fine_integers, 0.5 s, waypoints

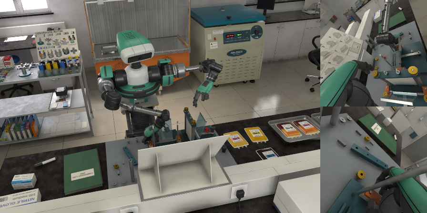R 445 11 63, -8 1 -100, 3 -100 -1, 16, tips 17 25 106, 17 69 108, 6 43 74, -10 40 66, -22 39 60. L 428 343 313, 0 0 -100, -51 86 0, 96, tips 15 12 123, 23 -106 124, 7 -106 125, -10 -40 66, -22 -39 60. Base. Camera 1816 -171 1187, -84 15 -52, 21 98 -4
44518,1059,6271,-31267,-519,1321,1565,1728,2544,10640,1703,6870,10754,626,4347,7391,-958,4046,6628,-2164,3926,5984,42834,34272,31302,-8211,30270,29,9600,1509,1225,12300,2335,-10578,12377,653,-10607,12507,-983,-4025,6582,-2154,-3917,5968,0,0,0

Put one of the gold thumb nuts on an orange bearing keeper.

44069,-4002,13862,-30698,-7021,1099,1554,1653,2539,10639,1669,6870,10749,627,4351,7405,-958,4047,6642,-2150,3928,5990,42895,33662,31170,-8235,30255,-4,9600,1508,728,12399,2335,-9480,12477,653,-10008,12507,-989,-4035,6491,-2088,-3903,5922,-11,-4,1
